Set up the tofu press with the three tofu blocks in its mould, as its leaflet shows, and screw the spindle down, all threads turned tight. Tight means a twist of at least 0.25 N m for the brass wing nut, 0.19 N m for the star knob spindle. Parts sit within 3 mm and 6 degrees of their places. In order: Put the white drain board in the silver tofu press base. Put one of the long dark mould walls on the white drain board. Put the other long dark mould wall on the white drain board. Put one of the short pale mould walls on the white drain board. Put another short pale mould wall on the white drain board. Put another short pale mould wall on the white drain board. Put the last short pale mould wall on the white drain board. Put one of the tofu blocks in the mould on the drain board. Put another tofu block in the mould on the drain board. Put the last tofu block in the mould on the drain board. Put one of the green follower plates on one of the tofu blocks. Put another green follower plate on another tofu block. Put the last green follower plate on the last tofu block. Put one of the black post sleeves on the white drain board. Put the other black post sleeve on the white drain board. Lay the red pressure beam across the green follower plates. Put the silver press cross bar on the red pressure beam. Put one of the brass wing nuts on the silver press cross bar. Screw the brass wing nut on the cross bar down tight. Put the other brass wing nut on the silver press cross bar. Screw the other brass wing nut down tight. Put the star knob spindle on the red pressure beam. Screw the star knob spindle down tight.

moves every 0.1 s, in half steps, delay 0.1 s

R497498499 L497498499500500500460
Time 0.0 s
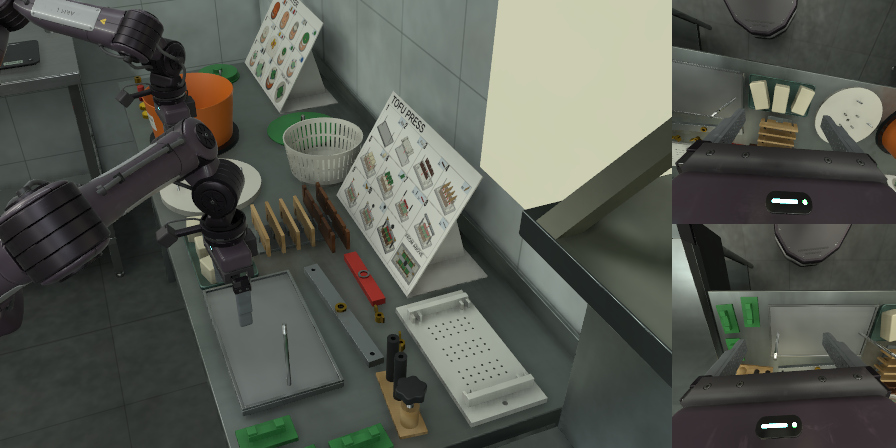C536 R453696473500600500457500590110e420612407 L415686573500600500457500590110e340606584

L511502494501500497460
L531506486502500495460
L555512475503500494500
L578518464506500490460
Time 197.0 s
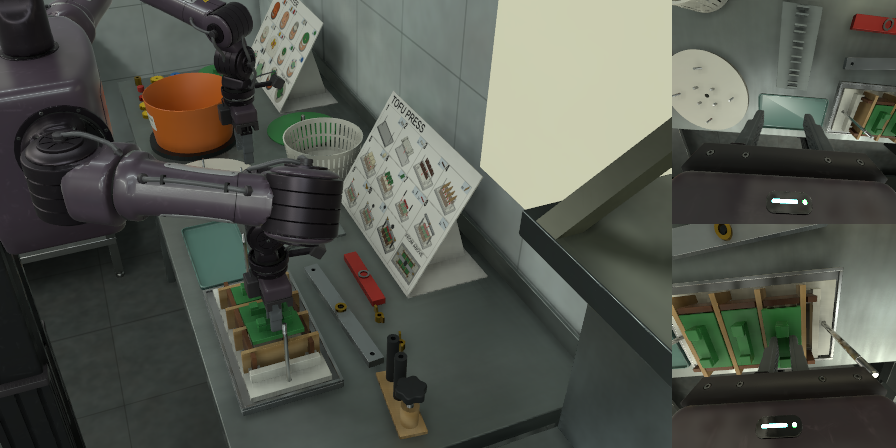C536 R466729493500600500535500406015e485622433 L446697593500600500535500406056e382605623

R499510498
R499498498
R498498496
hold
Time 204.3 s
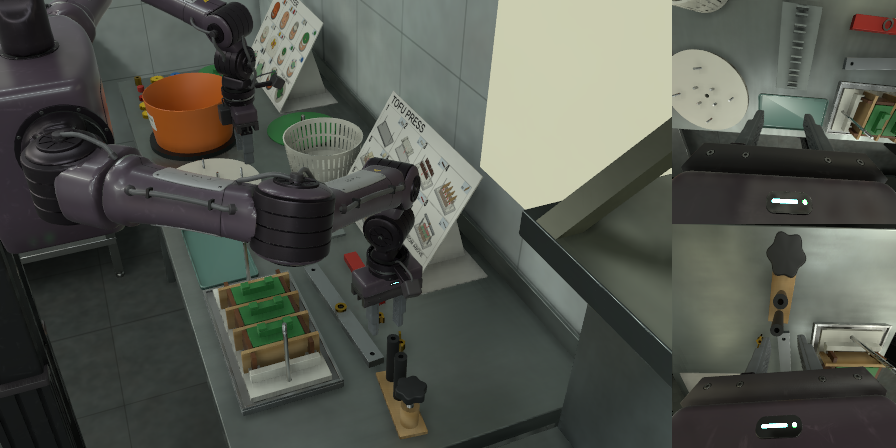C536 R519720480500600500407500463038e483621422 L446697593500600500535500406056e382604623

R503508496
hold
R497498499499500498500
R497498499
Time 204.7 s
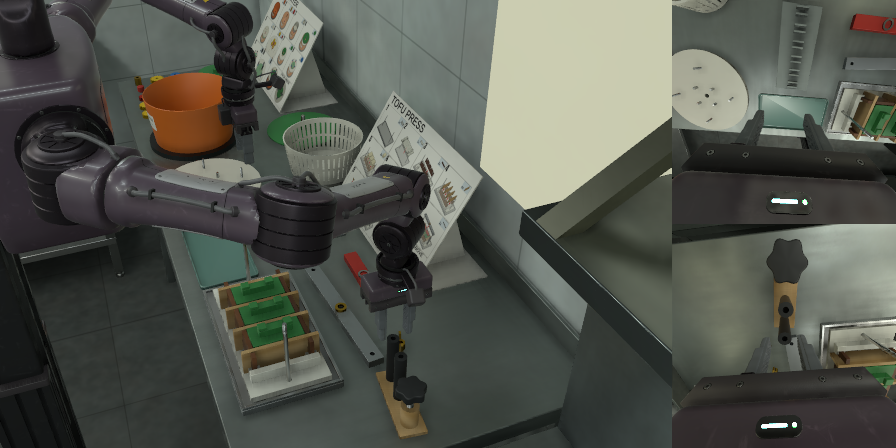C536 R520721479500600500406500465038e483621423 L446697593500600500535500406056e382604623

hold
hold
hold
R497506499
R496516500
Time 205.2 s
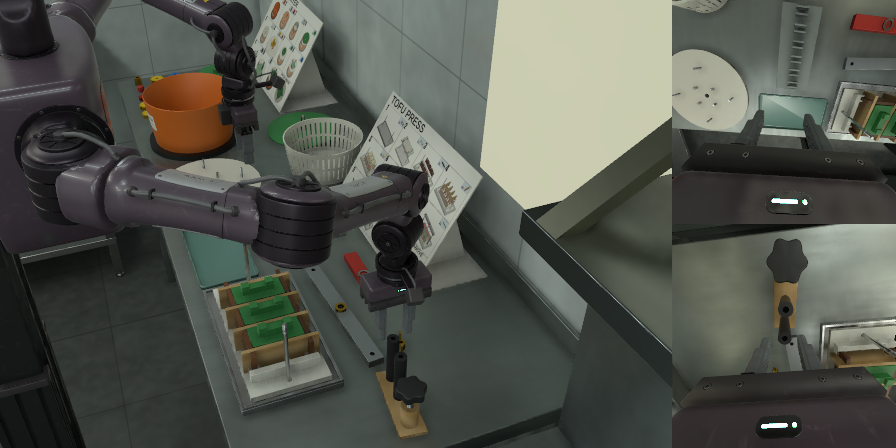C536 R520721480500600500406500466038e483622423 L446697593500600500535500406056e382604623

R496524502
R498528501
R499532498
R496532497
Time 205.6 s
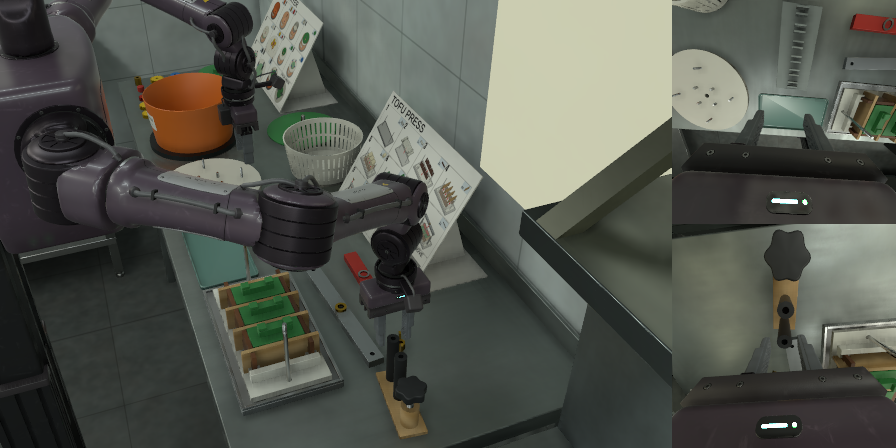C536 R520727480500600499406500466038e483625425 L446697593500600500535500406056e382604623

R497524499
R497516499
hold
hold
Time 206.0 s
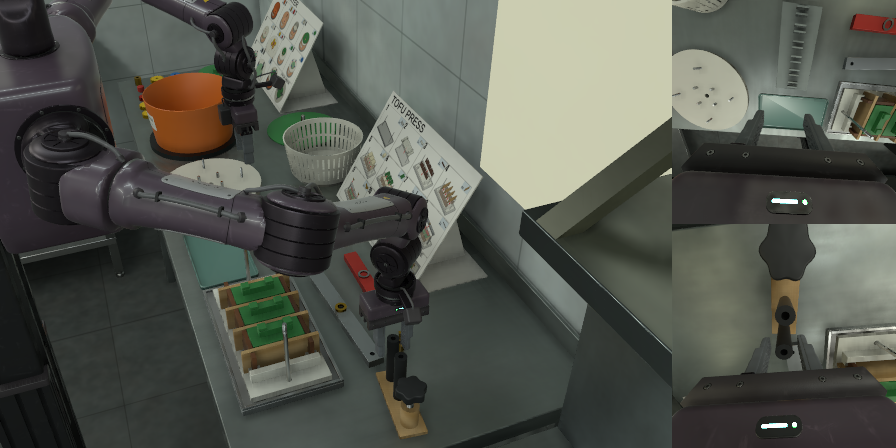C536 R520733480500600500406500465038e483627426 L446697593500600500535500406056e382604623

R499498498502500499472
hold
hold
hold
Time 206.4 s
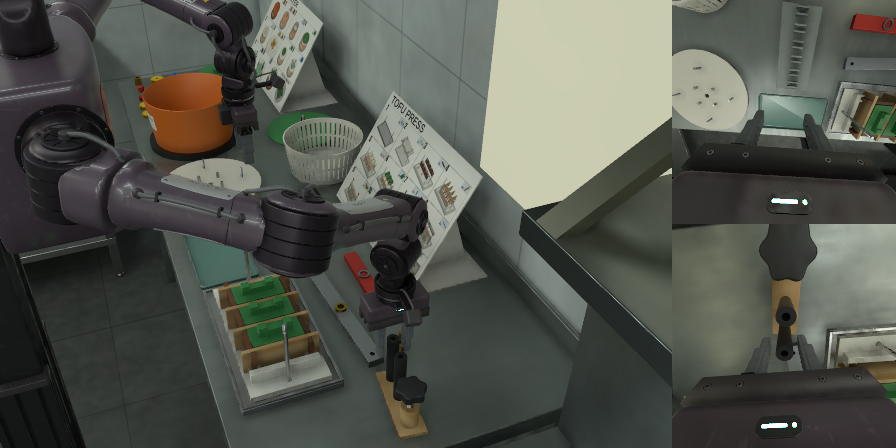C536 R520732480501600500406501465032e483627425 L446697593500600500535500406056e382604623

hold
hold
hold
hold
R497482499 L484498534
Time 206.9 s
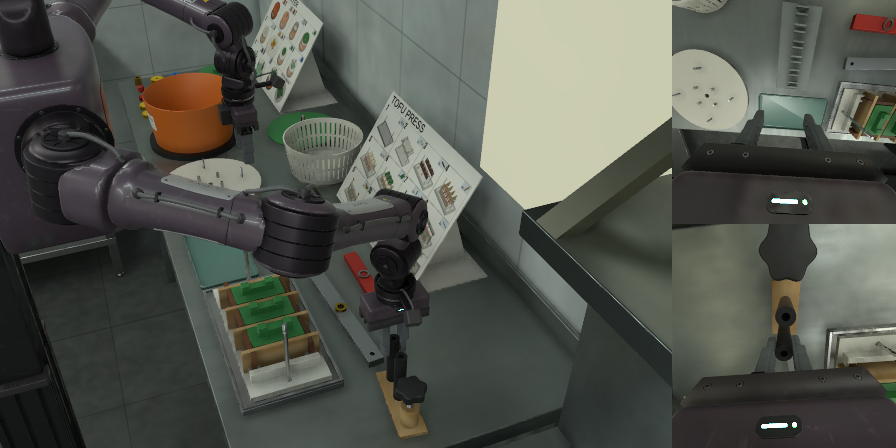C536 R520732480500600500406501465021e483627425 L446697593500600500535500406056e382604623

R497464499 L473498563
R496446500 L477498546
R492438502e503470496
R480440513e503470501
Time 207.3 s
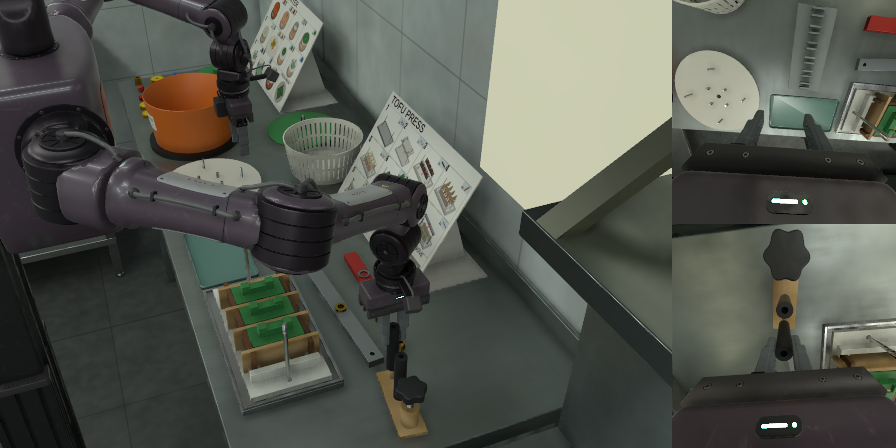C536 R519722481501600500406501465021e483622422 L442697603501600500535500406056e374607624

R466448525
R446454543
R428460560e508472532 L497498499e506498499
R419464569e510458547 Le506494499
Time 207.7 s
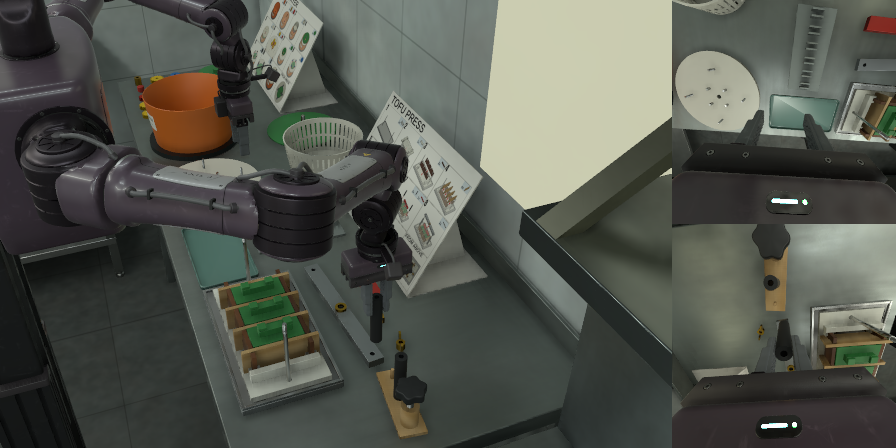C536 R508712490501600500406501465021e484616425 L442697602500600500535500406056e374607624

R416464568e509460554
R415464569e507464560
R417466565e505466563
R419466564501500502500e500464568
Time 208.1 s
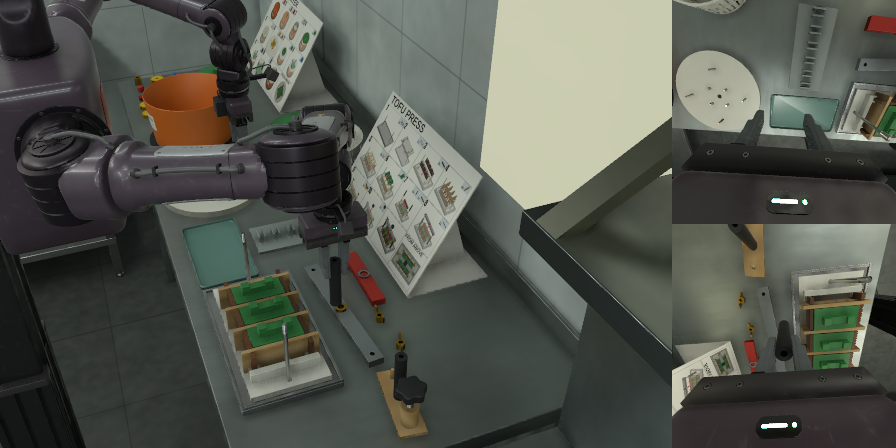C536 R490704506501600500406501465021e485608437 L442697602500600500535500406056e375606624

R417466565e496464573
R417466565e493470575
R418466567e485464581
R417466565e480468581
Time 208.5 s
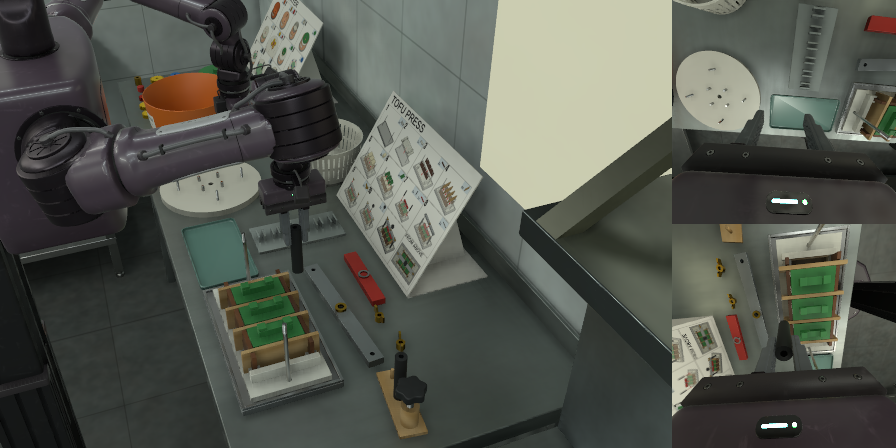C536 R472697521501600500406500466021e483599454 L442697602500600500535500406056e375606624

R417464565e478480578
R421466564e471476577
R425470559e464470576
R439480547e469482560
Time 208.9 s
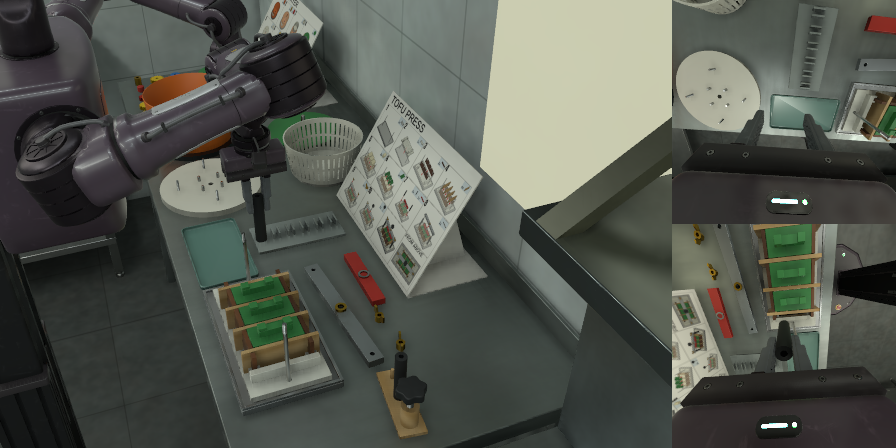C536 R455690536500600500406500465021e477593471 L442697602500600500535500406056e375606624

R456492533e480498543
R479504516501500502500
R495512503
R498516496
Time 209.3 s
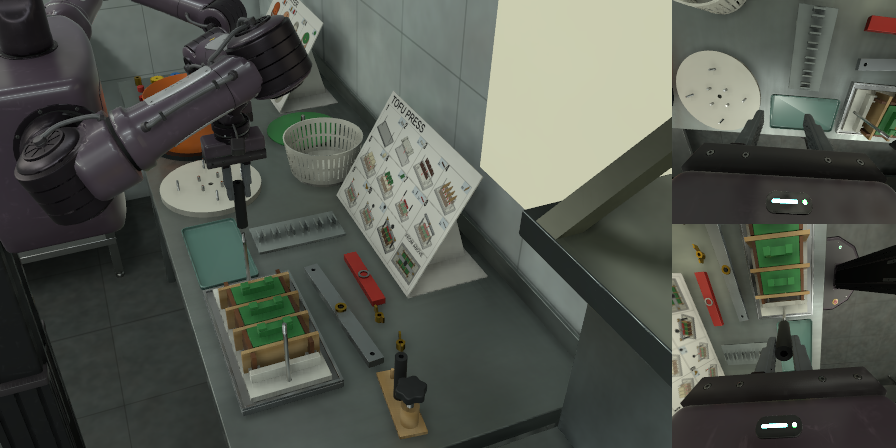C536 R449690541500600500406500466021e475594477 L442697602500600500535500406056e375606624

R498512496
hold
hold
hold
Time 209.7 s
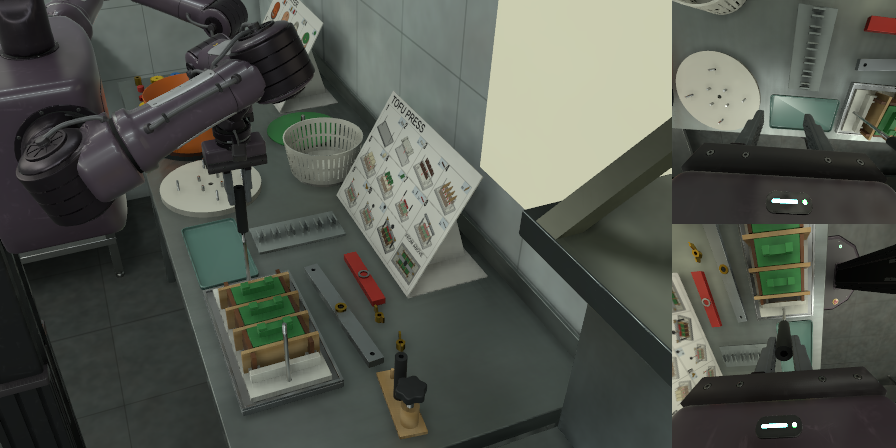C536 R449692541500600500406500465021e475595477 L442697602500600500535500406056e375606624

hold
hold
hold
R500500496 L500498496
L500498496
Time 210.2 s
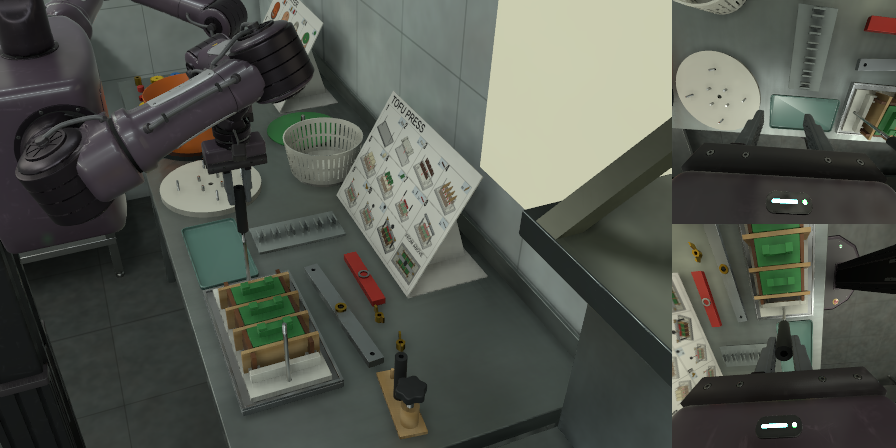C536 R449692541500600500406500465021e475595477 L442697602500600500535500406056e375606624

hold
hold
L498498496
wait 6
R498502496
R498506496
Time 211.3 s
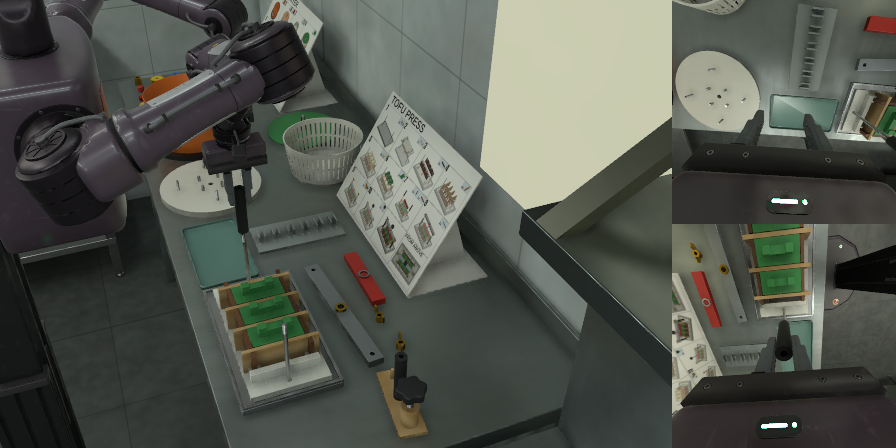C536 R449692541500600500406500465021e475595477 L442697602500600500535500406056e375606624

R500508496
R500508496
R498508496
R498508496
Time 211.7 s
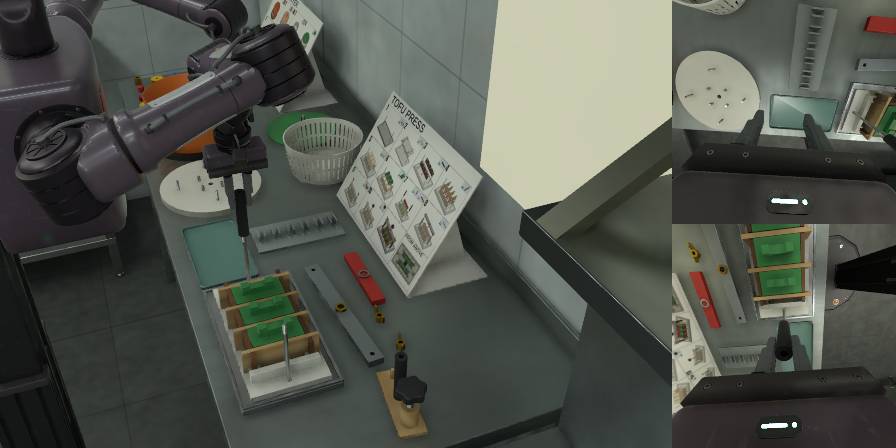C536 R449695541500600500406500465021e475596477 L442697602500600500535500406056e375606624

R498508496
R498508496
R498508496
R499508498
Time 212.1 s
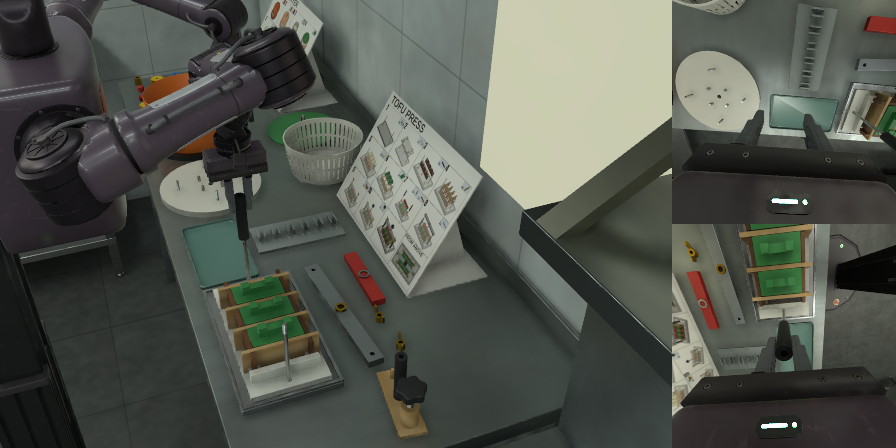C536 R449697541500600500406500465021e475597478 L442697602500600500535500406056e375606624

R499508498
R498508496
R498506496
R497502499
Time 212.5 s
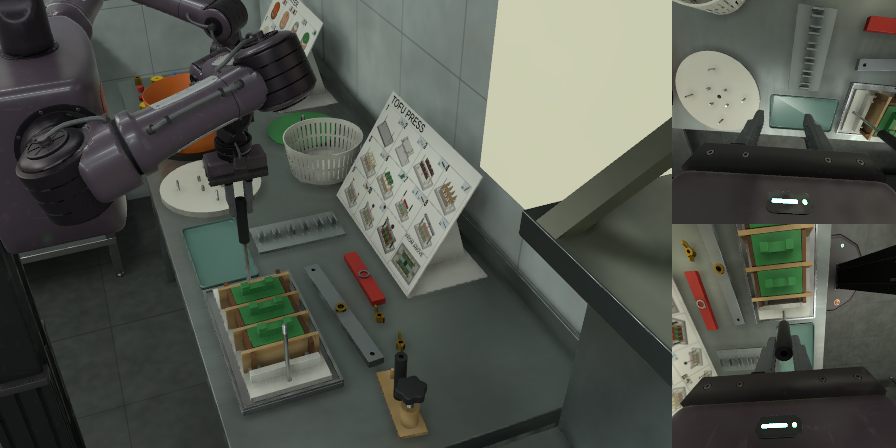C536 R449699541500600500406500465021e475599478 L442697602500600500535500406056e375606624

R496500500
R495500496
R498500492
R501502490
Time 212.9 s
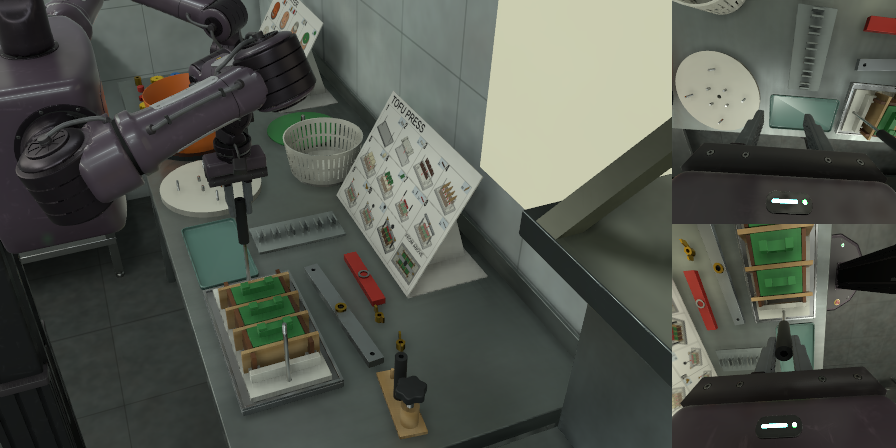C536 R448699541500600500406500465021e475599478 L442697602500600500535500406056e375606624

R503502494
R505504497
R503504501
R499504503
